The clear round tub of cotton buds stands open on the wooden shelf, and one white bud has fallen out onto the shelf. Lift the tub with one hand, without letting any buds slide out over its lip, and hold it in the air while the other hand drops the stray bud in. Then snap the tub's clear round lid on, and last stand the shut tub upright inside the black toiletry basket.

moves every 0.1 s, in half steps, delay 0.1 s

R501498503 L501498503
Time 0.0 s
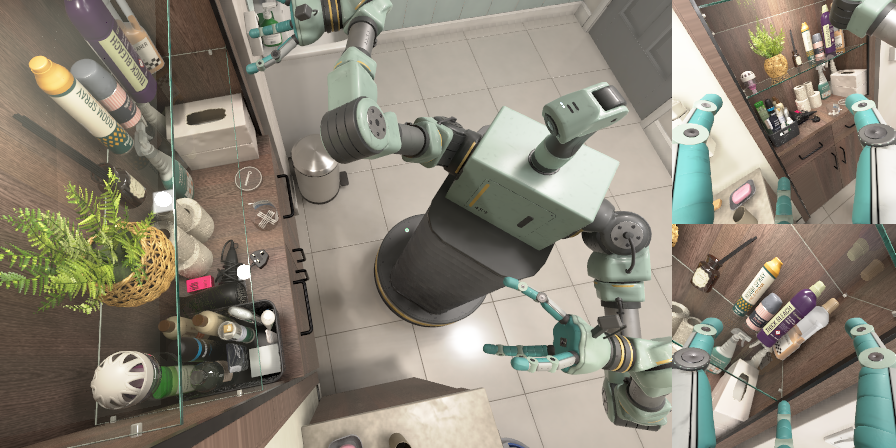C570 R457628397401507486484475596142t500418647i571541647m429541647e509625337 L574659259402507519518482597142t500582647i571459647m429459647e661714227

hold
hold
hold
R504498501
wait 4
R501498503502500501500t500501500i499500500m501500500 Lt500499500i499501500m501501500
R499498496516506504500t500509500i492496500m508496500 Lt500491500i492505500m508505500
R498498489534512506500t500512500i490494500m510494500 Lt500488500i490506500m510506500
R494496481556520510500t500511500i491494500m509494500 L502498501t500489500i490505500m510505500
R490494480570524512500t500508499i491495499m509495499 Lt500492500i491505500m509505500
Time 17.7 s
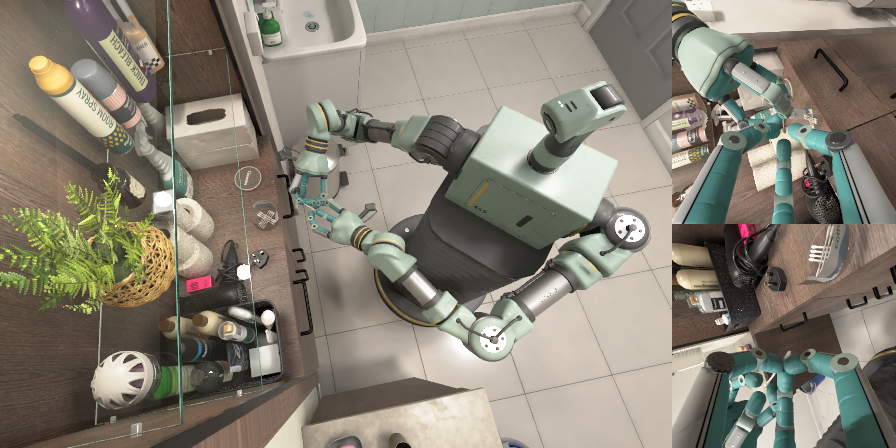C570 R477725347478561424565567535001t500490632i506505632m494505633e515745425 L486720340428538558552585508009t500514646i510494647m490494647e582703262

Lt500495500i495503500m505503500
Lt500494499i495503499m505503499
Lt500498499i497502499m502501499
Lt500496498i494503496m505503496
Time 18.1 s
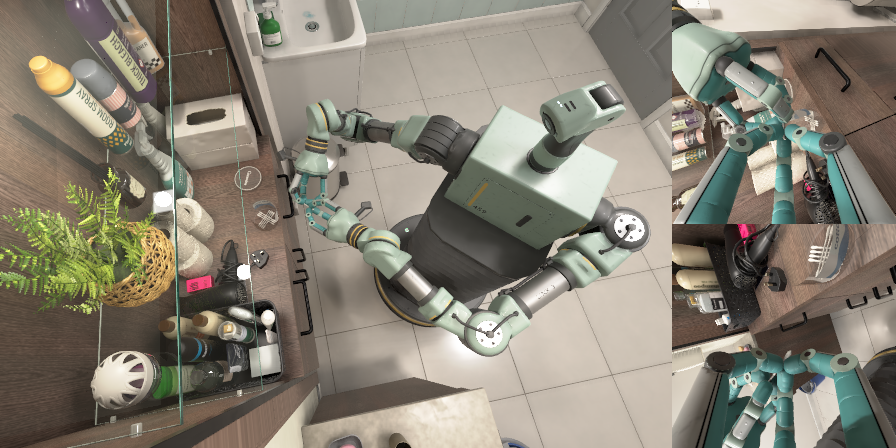C570 R477725347478561424565567535001t500490632i506505632m494505633e515745425 L485721340428538558552585508001t500510647i507496648m493496648e582703262

hold
hold
Li496503497m504503498
hold
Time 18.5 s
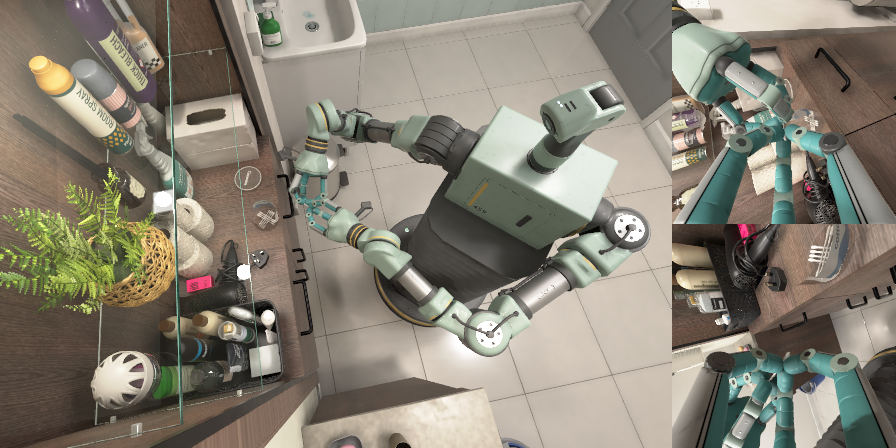C570 R477725347478561424565567535001t500490632i507505632m494505633e515745425 L484721340428538558552585508000t500510647i505495647m495496646e582703262

Li498505498m502503499
hold
Rt500499502i500499501m500498500
R504496501502502501500t500482510i519510511m481509511
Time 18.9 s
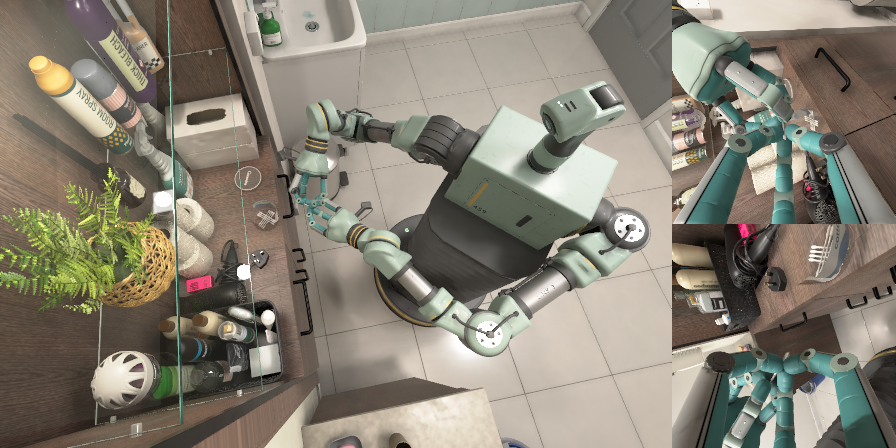C570 R477725347478561424565567535001t500490632i507505632m494505633e515745425 L484721340428538558552585508000t500510647i505495646m495497646e582703262

R500494511t500455515i542523515m457523515 Li498506498m502500499
R494490530501500503500t500450511i548527511m451527511
R478486543502500507500t500462504m460522503 L504494499499498497500
R460484545505502517500m475514497 L506488494500494494500
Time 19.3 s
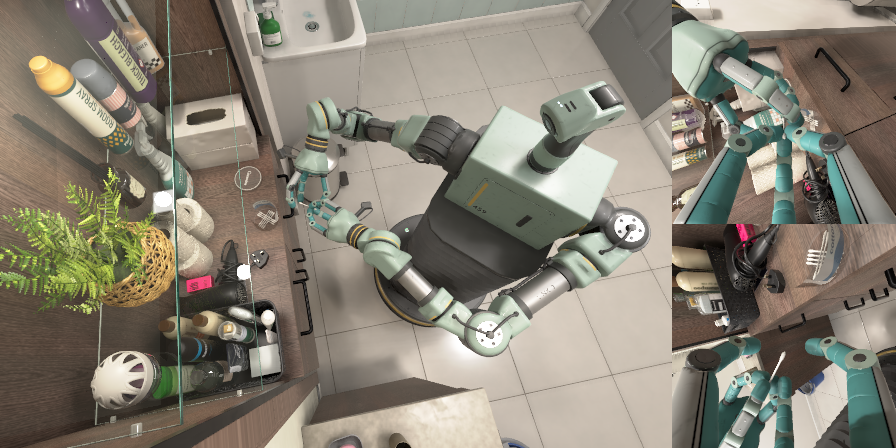C570 R476724350476562425564568536091t500445647i546527648m454527648e516744427 L485721340428538558552585508000t500510647i506495647m496497646e582702262

R440490536509504527500m492505498 L508478484500488489500t500495497m500500501
R425500520516506538500t500497500m499500500e481520457 L513470471502482484500
R421514506521506542500i501501500m503498501e479534439 L514462460501478479500
R427528497524506540500 L516458450501474475500m503502498
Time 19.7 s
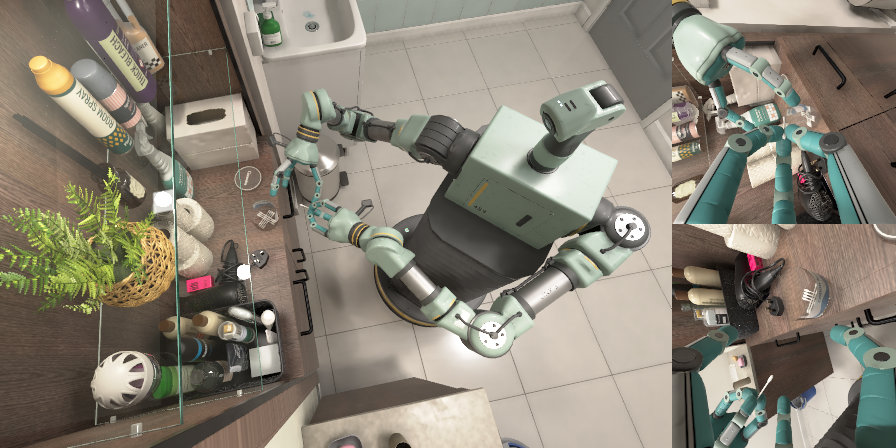C570 R464724356463562430552576540118t500434647i557533646m441534646e513746422 L486717337427544552558580513000t500510647i506495647m495497647e582696260

R446532496521504531500 L514464454500474477500
R467522497512502519500 L512474472500482483500
R487508500507502509500 L508486490m501501499
R497500501 L505494498
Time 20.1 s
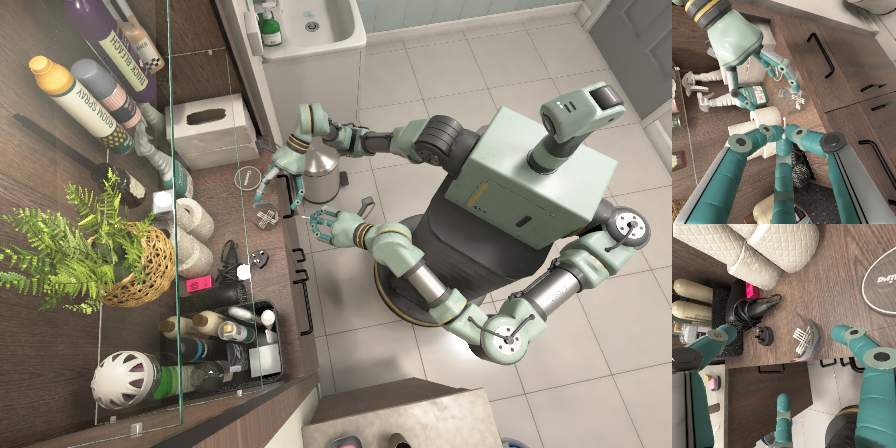C570 R453729356451561438539579548117t500433647i558533646m442533647e513752414 L488712329427554542566572522000t500510647i506495647m496498646e583688258

hold
hold
hold
R489508483497498501500
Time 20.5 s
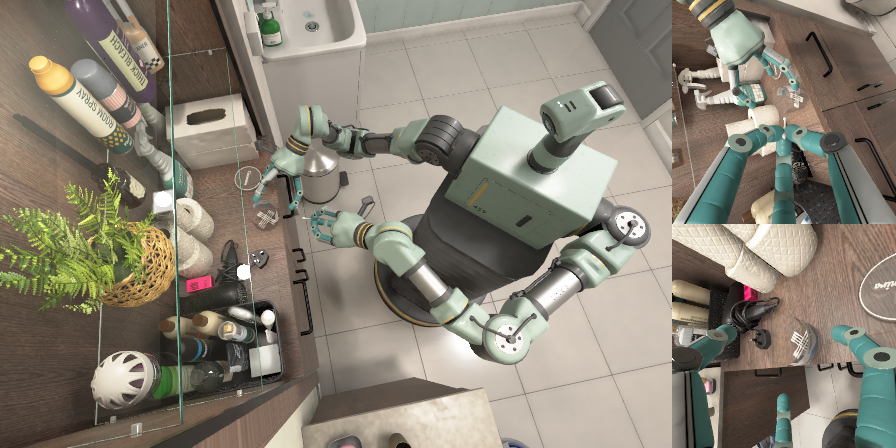C570 R453729356450562439539579548117t500433647i558533646m442533647e513752414 L488712329427554542566572522000t500510647i506495647m496498646e583688258

R475520468497494501500
R466526454e488524432
R466526454500494500500e486520433
R472520460e489516441
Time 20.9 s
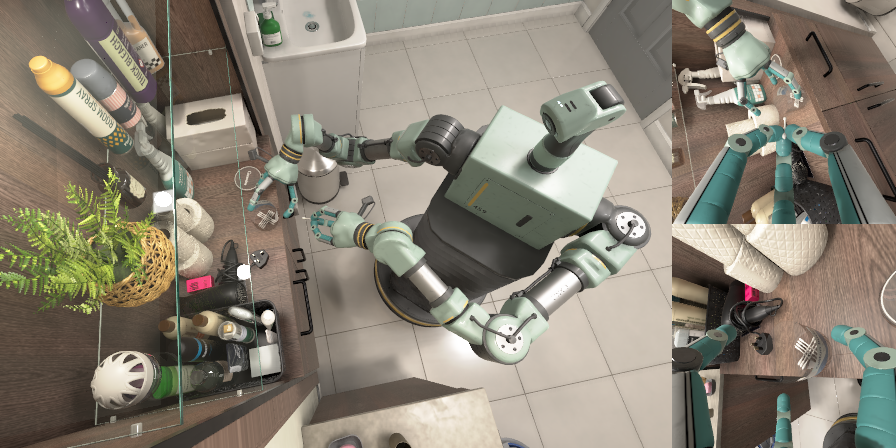C570 R448734349452561437537579549117t500433647i558533646m442533647e512755407 L488712329427554541566572522000t500510647i506495647m496498646e583688258

R480514472e492512457
R490504486
hold
hold
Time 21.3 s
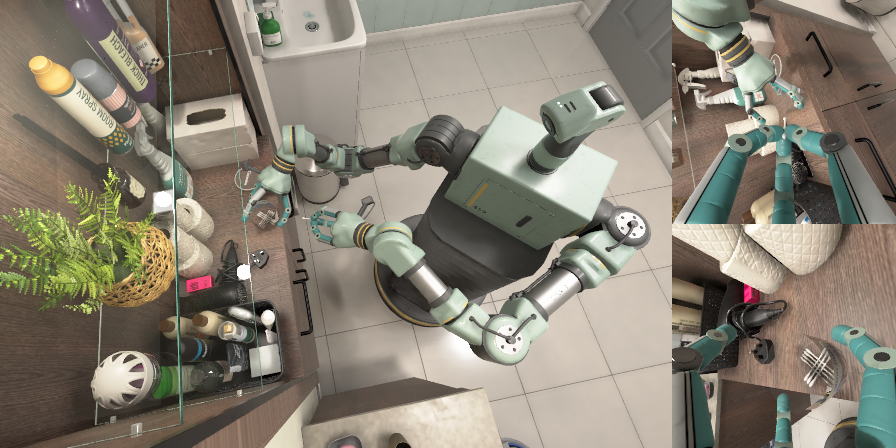C570 R444737344453561436537579549117t500433647i558533646m442533647e510757399 L488712329427554542566572522000t500510647i506495647m496498646e583688258

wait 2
Ri493496501m506497501
Ri491495501m509495501
Ri491495501m509495501
Ri491495501m509495501
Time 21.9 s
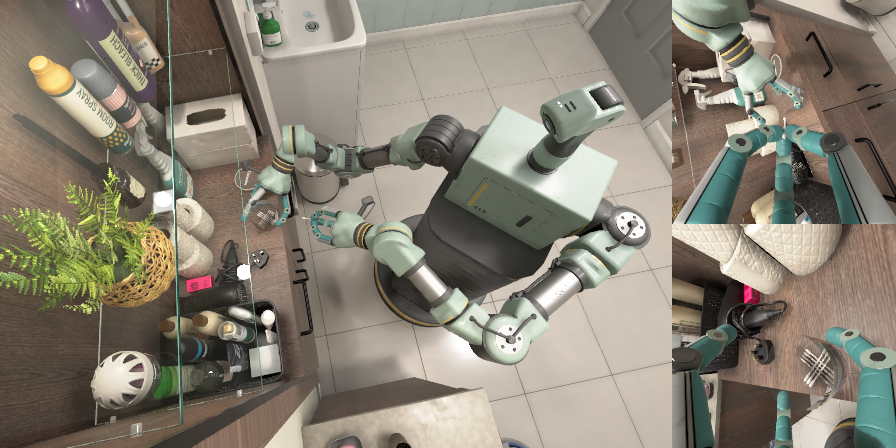C570 R444736344453561436537579549106t500433647i550529647m450529648e510757399 L488712329427554542566572522000t500510647i506495647m496498646e583688258

Ri491495500m509495500
Ri491495500m509495500
Ri491495500m509495500
Ri491496500m509497500
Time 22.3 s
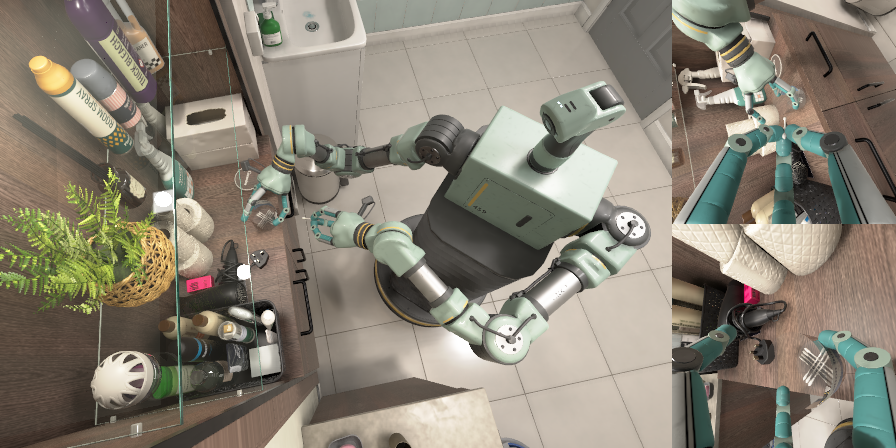C570 R444737344453561436537579549098t500433647i546524648m454525648e510757399 L488712329427554542566572522000t500510647i506495647m496498646e583688258

Ri491498500
hold
hold
R504474499 L504498501500498500500
R512456496499498502500 Lm500500499
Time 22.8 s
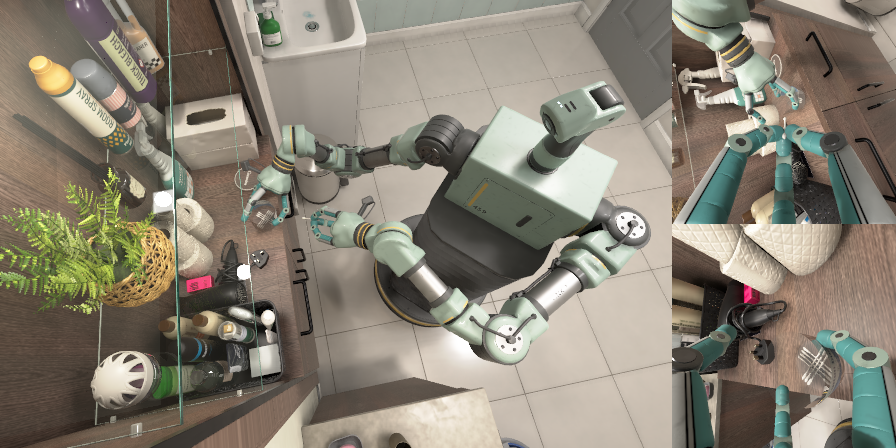C570 R444736344453561436537579549097t500433647i545524648m454524648e509756399 L488712328427554541566572522000t500510647i506495647m496498646e583688258

R536452488499490502500 L502496501
R566466477500480500500e492482527 L501496498
R584478469500476500500 L501494496
R591484467500474500500 L501496496500502500500
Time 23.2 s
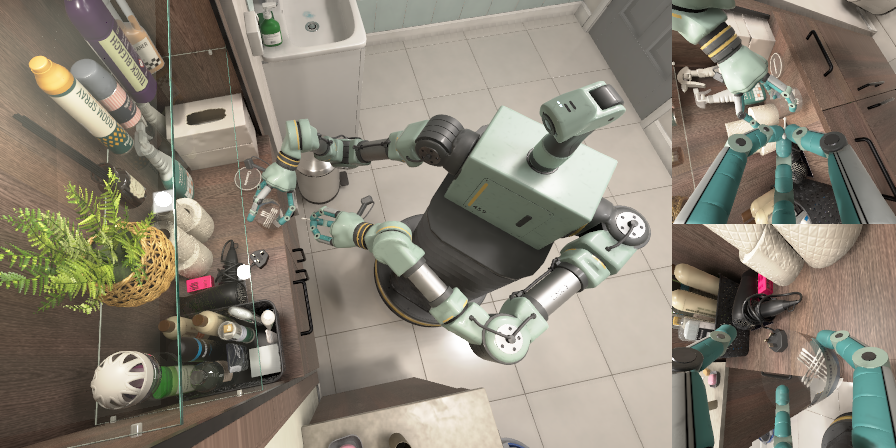C570 R454729340459561432531579552097t500433647i545524648m454524648e507751405 L487712328427554541566572522000t500510647i506495647m495497645e583687258

R591486465500474500500 L499496497
R589486466501474498500e499492515 L496500499
R572490473501478498500e498496506 L487512508
R549492482500484500500e497498501 L476526515
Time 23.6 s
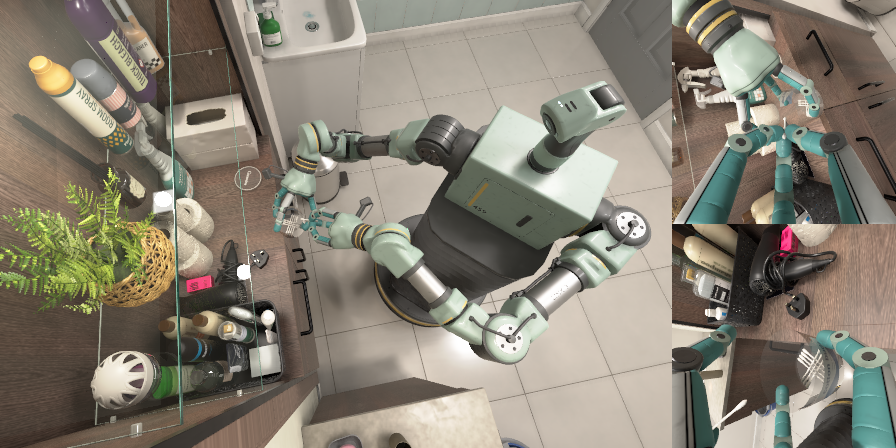C570 R470727334470561427523579557097t500433647i545524648m454524648e507750409 L486712328427555542566572522000t500510647i506495647m495497645e583688259

R526496492 L469536521
L470536519
L480524514
hold
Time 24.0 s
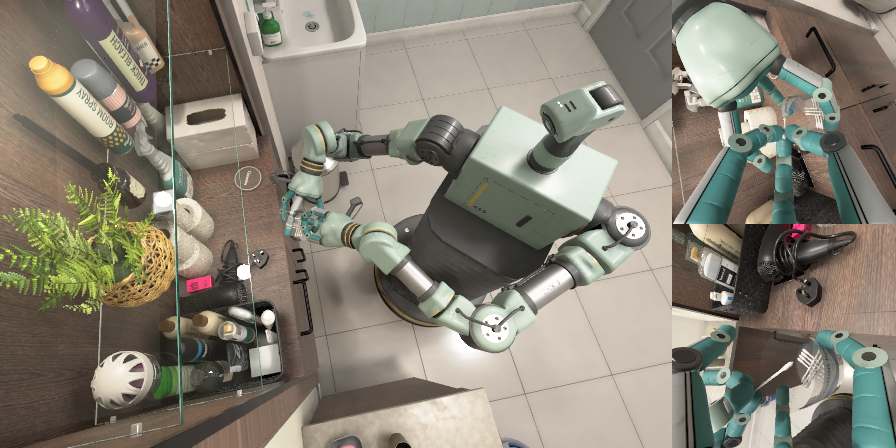C570 R473727333473561426521579558097t500433647i545524648m454524648e507750409 L480719331427555542566572522000t500510647i506495647m495497645e579692264

hold
hold
hold
R502496501
hold
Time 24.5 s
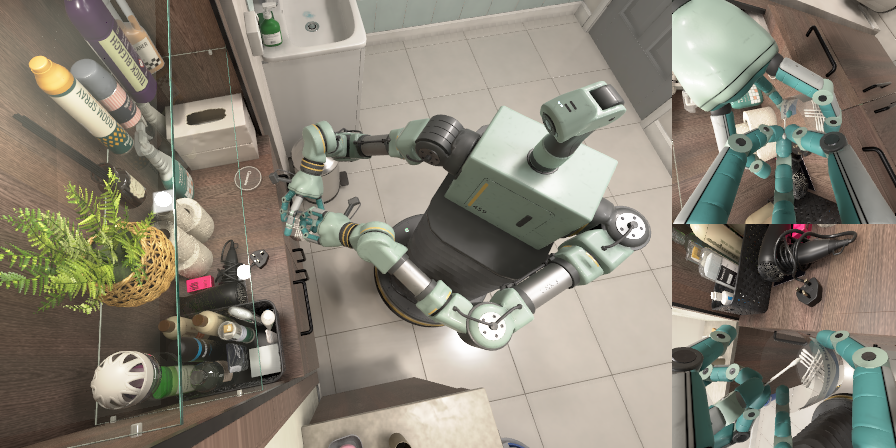C570 R473727333473561426521579558097t500433647i545524648m454524648e507750409 L480719331427555542566572522000t500510647i506495647m495497645e579692265

R502496501
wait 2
Lt500497499i498503499
R502496501 Lt500501500i499500500
Lt500502500i501499500m499499500
Lt500503500i503499500m497498500
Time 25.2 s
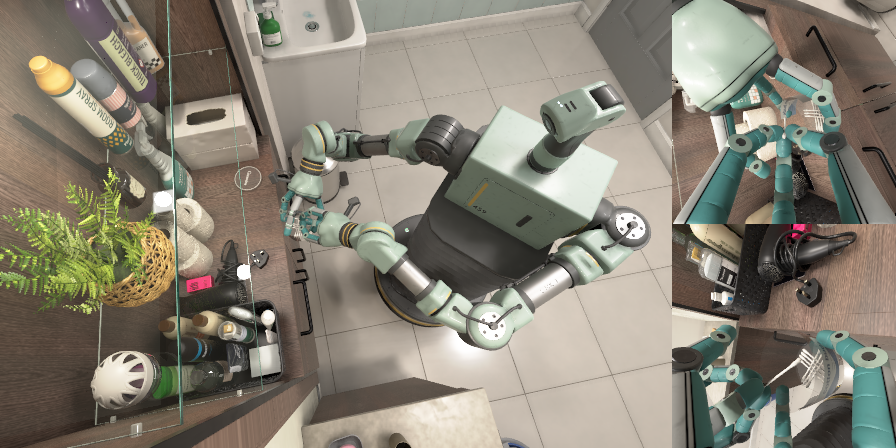C570 R472727333473561426521579558097t500433647i545524648m454524648e507749409 L480719331427555542566572522001t500511647i506495647m496497645e579692265

Lt500503499i504498499m496498500
Lt500506500i508496500m492495501
Lt500504500i507497500m492496501
Lt500503500
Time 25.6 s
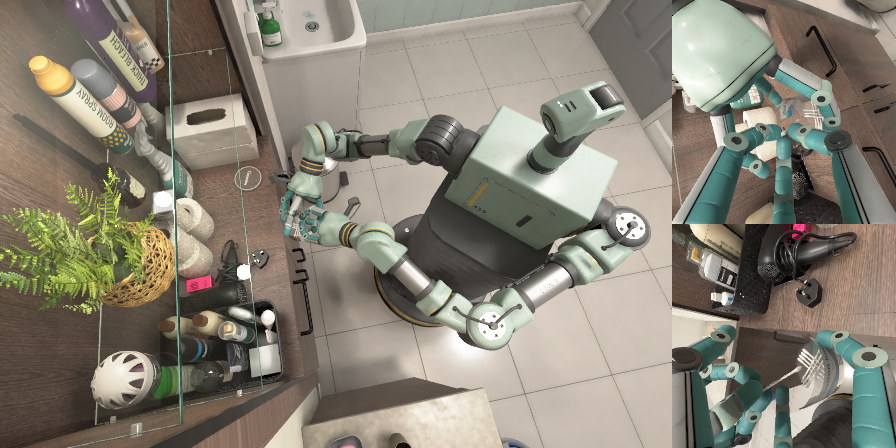C570 R472727333473561426521579558097t500433647i545524648m454524648e507749409 L480719331427555542566572522008t500515647i510493646m492495645e579692265

Lm496498501
hold
hold
hold
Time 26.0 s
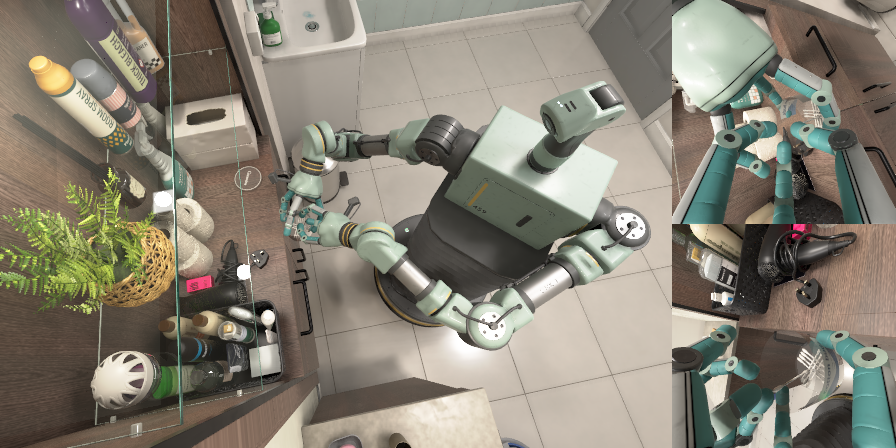C570 R472727333473561426521579558097t500433647i545524648m454524648e507749409 L480719331427555542566572522019t500517646i515491647m485492646e579692265

R492500504499508497500 L525478490499504504500t500508500i507496500m492495500
R480504508499516497500 L548462479496506505500t500517500i514492500m485491500
R457504512501530498500 L570462464497508503500t500523500i520489500m480488500
R441504515500540500500e498510476 L581478459497506501500m485491500
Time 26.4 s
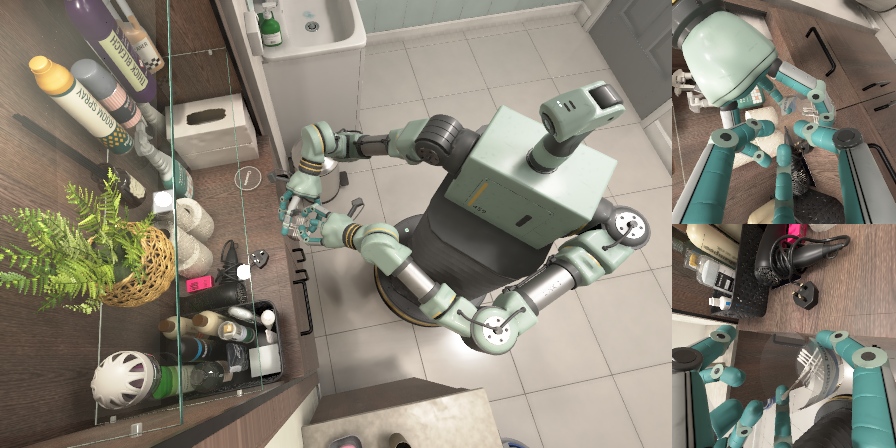C570 R469728334469561427525579556097t500433647i544523648m454524648e508750409 L484715329427554542565573519039t500529647i523486647m476486647e583689258

R424502517500550500500e491510465 L587494455t500509500
R417504517500554500500 L587504453500504500500
R413502517501556503500 L585510452500506500500e569522438
R413502517501554503500 L585510452
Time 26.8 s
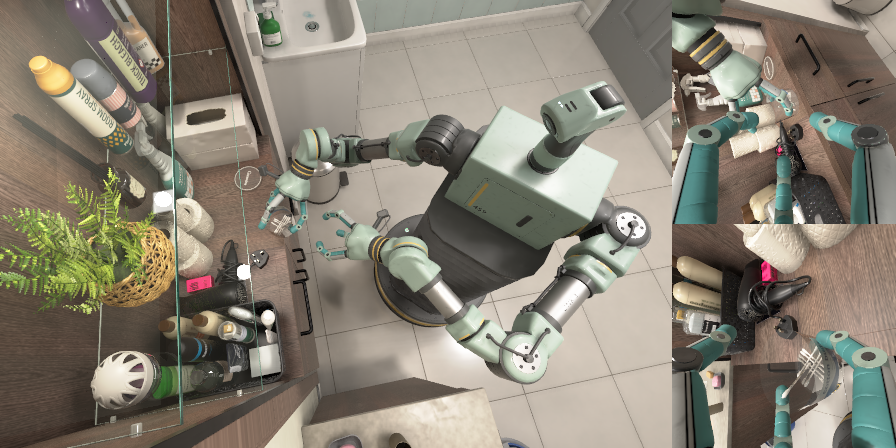C570 R456729336451561439540579547097t500433647i544523648m454524648e506751404 L498714321428554544565574517066t500541647i536480647m465479647e592689248

R413502517499554502500e479502446 L587510453500504500500
R415504516500554500500e478502443 L585510454500504500500
R436514513500542500500e490510450 L563508466
R461522507502526501500e506516466 L540502478
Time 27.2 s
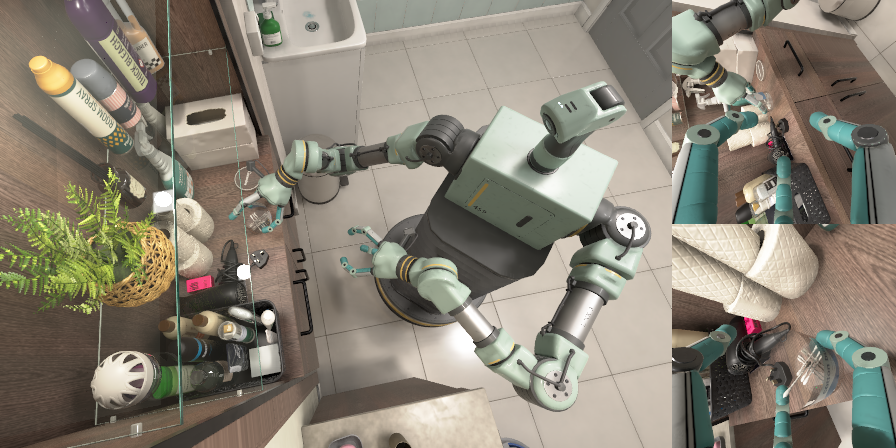C570 R437730341431562462555579528097t500433647i544523648m454524648e502751394 L516717311429554546566574515067t500541647i536479647m464479647e610693235

R485530505e519524482 L519500494
R496528505499504502500 L508498501
R503520503
hold
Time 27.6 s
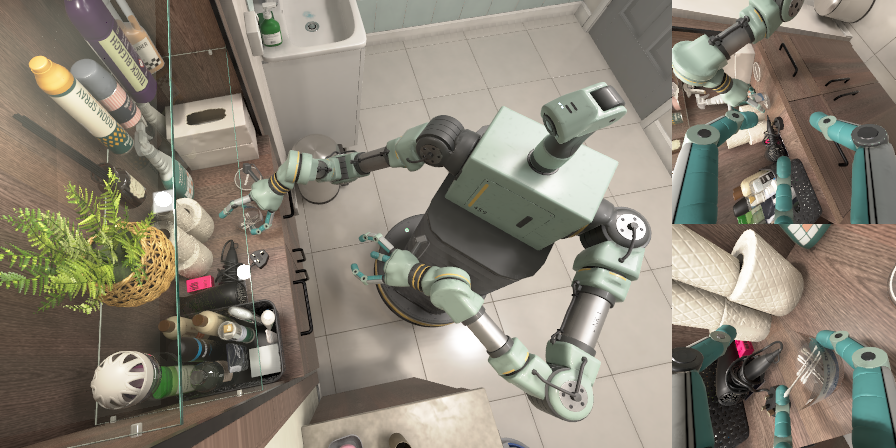C570 R433736342428561468557579524097t500433647i544523648m454524648e506755392 L519718309430554546566574515067t500541647i536479647m464479647e611693234

hold
hold
hold
R502496501502500501500i494499500m506499500
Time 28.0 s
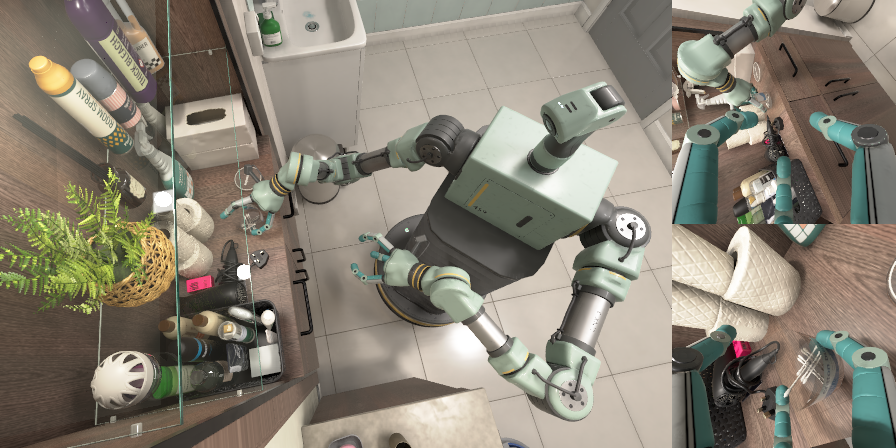C570 R433737342428561468556579524097t500433647i544523648m454524648e506756392 L519717309430554546566574515067t500541647i536479647m464479647e611693234

Ri498500500m502500500
Rt500499500i501500500m499500500
R508492501t500497500i502501500m498501500
R524474509t500496500i503502500m497502500
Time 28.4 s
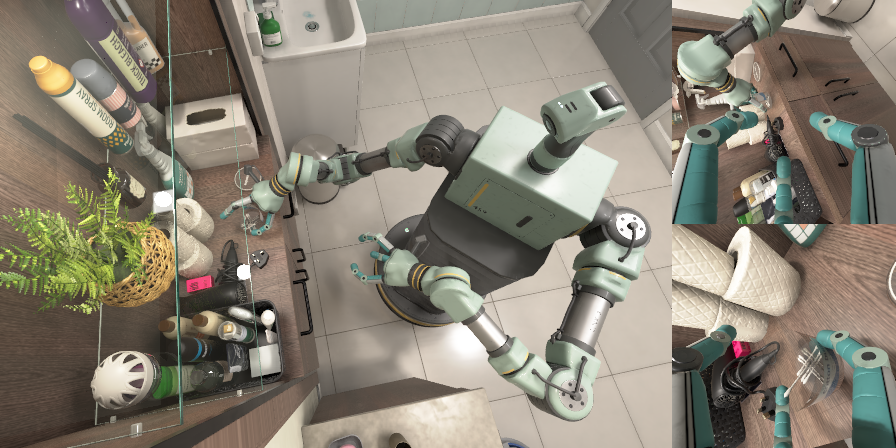C570 R433737342428561469556579525099t500433647i546524648m453524648e506755392 L519717309430554546566574515067t500541647i536479647m464479647e611693234

R544456520500502500500t500495499i504503500m496503500
R550446539498508499500t500492499i514509499m488508499
R544450556494518498500t500496500i514510499m488509499e485474537
R525462579491530497500t500500501
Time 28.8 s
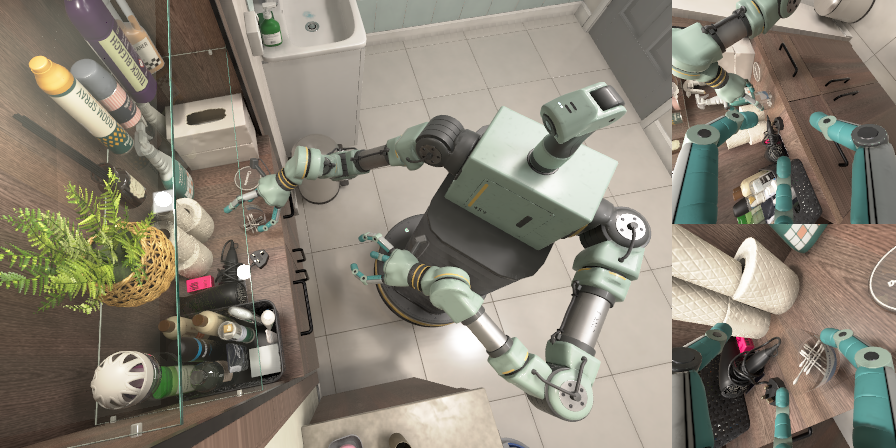C570 R439731345427561470557579523110t500427646i551527648m448528648e504753395 L519717309430554546566574515067t500541647i536479647m464479647e611693234

R505476598487542495500m495504499e502474565
R490490605486550497500t500503500i502502499m498502499e510482561
R479502601490552498500e513496534
R468522582500552500500
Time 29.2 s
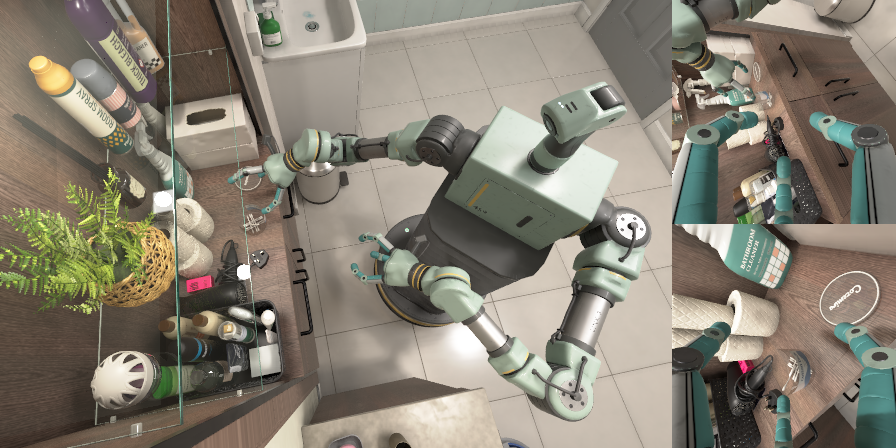C570 R440726365422561486561579499127t500428647i562535647m439535647e505749407 L519717309430554546566574515067t500541647i536479647m464479647e611693234

R456538563508552501500
R451548546515550501500
R454546539517544500500e496508475
R469532527513532498500e494506476
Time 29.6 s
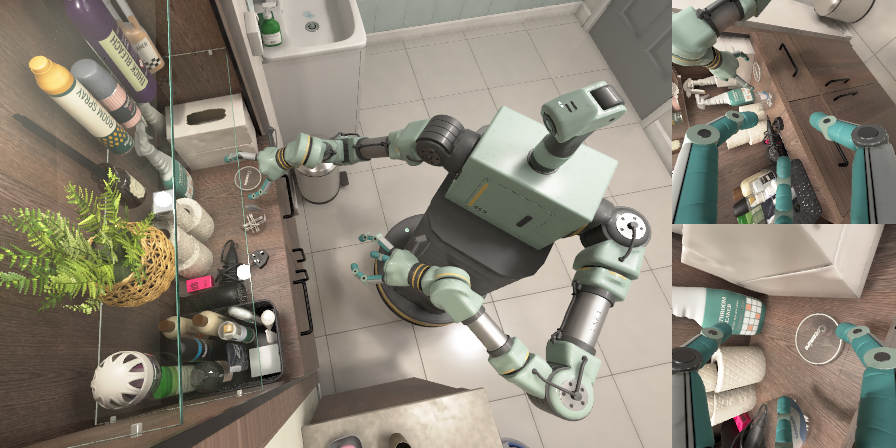C570 R432734377422561515558579483127t500428647i562536647m438535647e506750405 L519717309430554546566574515067t500541647i536479647m464479647e611693234

R484518515507518498500e495502483
Re496500494
hold
hold
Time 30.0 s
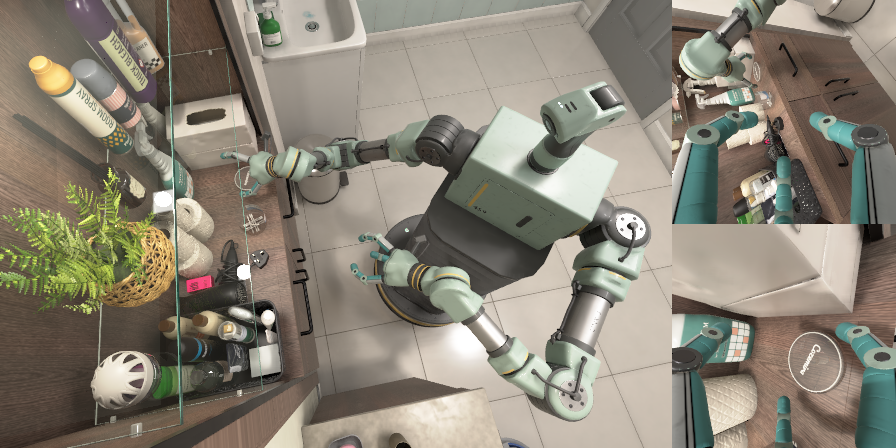C570 R428738381425561527557580480127t500428647i562536647m438535647e505751403 L519717309430554546566574515067t500541647i536479647m464479647e611694234

R503496499
hold
R497506503499504502500
R486520510501512504500
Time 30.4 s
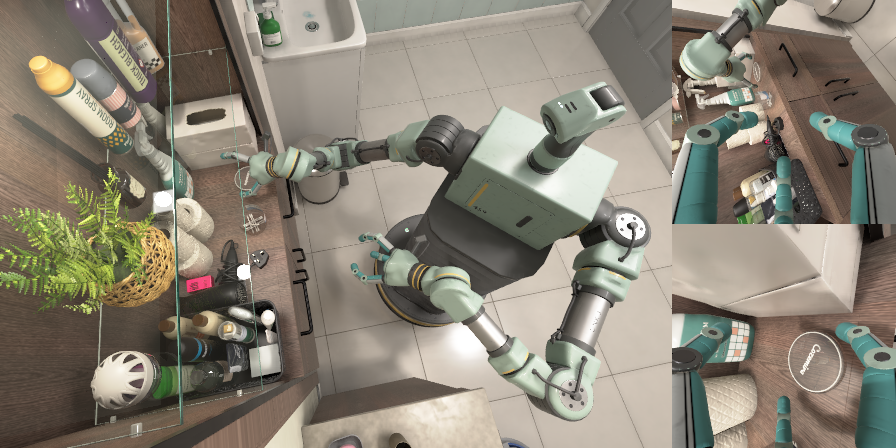C570 R428738380425560527557580480127t500428647i562536647m438535647e505751403 L519717309430554546566574515067t500541647i536479647m464479647e611693234

R483530511501514504500
R488532509499512502500
R496524505
R501512503500502500500
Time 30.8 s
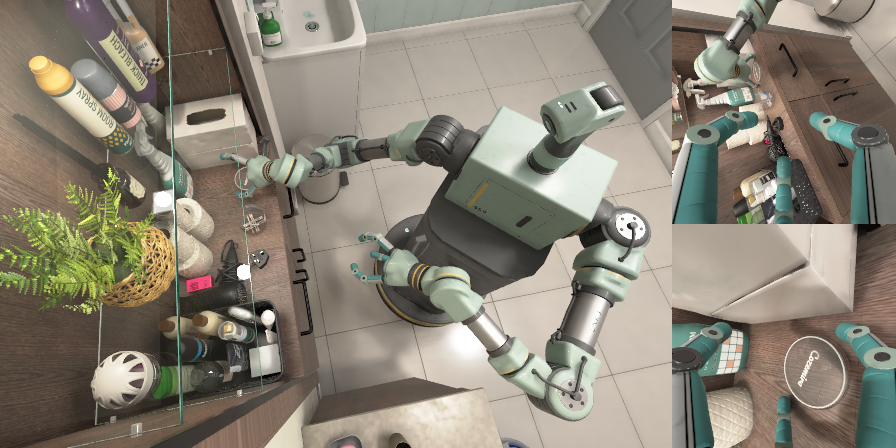C570 R425744382426559533554581475127t500428647i562534647m438535647e506751405 L519717309430554546566574515067t500541647i536479647m464479647e611693234

R502504501
Ri500503500m500502500
L502498501
Ri492498500m508497500
Ri484493502m516493502
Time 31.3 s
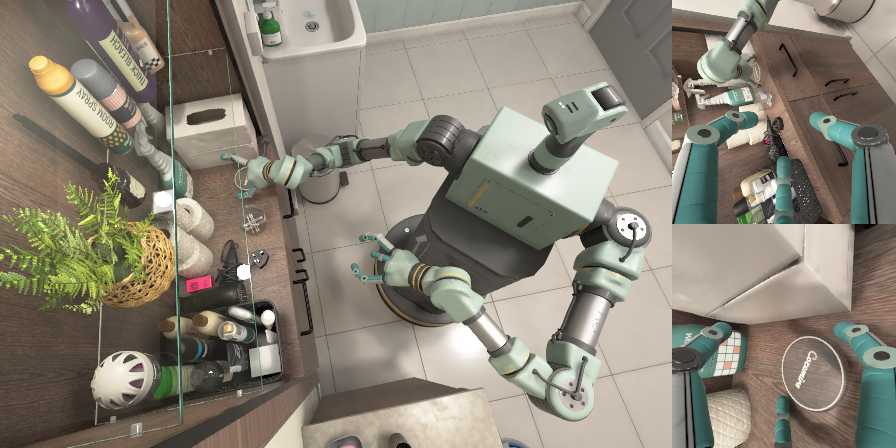C570 R425744382426559533554581476126t500428647i562533647m438534647e506751405 L519717309430554546566574515067t500541647i536479647m464479647e611693234

Ri485494502m514494502
Ri495497501m505497501
Ri493498500m507498500
Ri491498500m509497500
